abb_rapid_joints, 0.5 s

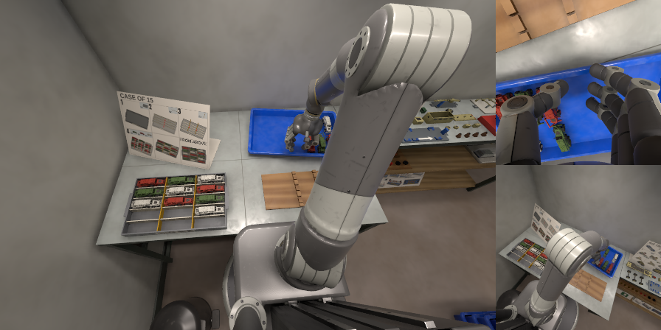R joints 19 23 3 114 -11 50 -100, 528 -123 102, 1 5 -100, 36 93 5, 29, tips 0 -27 176, 30 25 178, 0 25 179, -30 25 178. Torso joints 695. Base. Head -5 57. Camera 9 151 770, 54 -4 -84, -8 -100 0
MoveAbsJ [19.1,23.3,3.4,114.1,-11.1,49.9,-99.7], vmax, fine, tool0;
g_MoveTo 29.2;
Set_thumb [0.0,-27.4,175.9];
Set_index [30.3,24.9,178.0];
Set_middle [0.0,25.1,178.6];
Set_ring [-30.3,24.5,178.2];
Set_torso [694.9];
Set_base [0.0,0.0,0.0];
Set_head [-4.6,57.4];

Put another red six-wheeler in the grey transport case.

MoveAbsJ [25.5,34.2,3.0,97.6,-14.9,57.1,-120.1], vmax, fine, tool0;
g_MoveTo 29.3;
Set_thumb [0.0,-26.7,176.2];
Set_index [30.3,25.3,177.9];
Set_middle [0.0,25.2,178.5];
Set_ring [-30.3,24.7,178.1];
